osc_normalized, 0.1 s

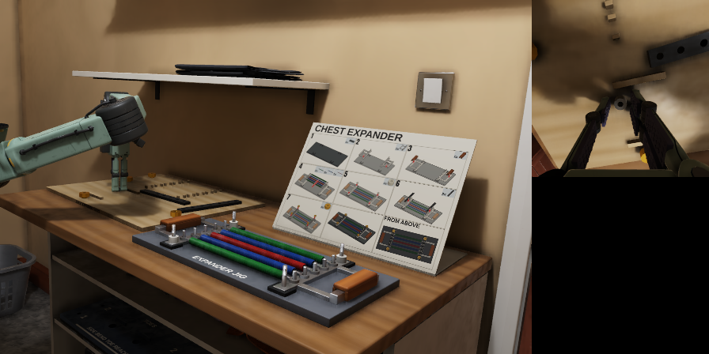R 626 56 35, 0 0 -100, -26 -97 0, 32. Base. Camera -180 -1231 354, 75 64 -19, 66 -75 5

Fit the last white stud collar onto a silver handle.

[0.000, 0.000, 0.000, 0.000, 0.000, -0.007, 0.47, 0.000, 0.000, 0.000]
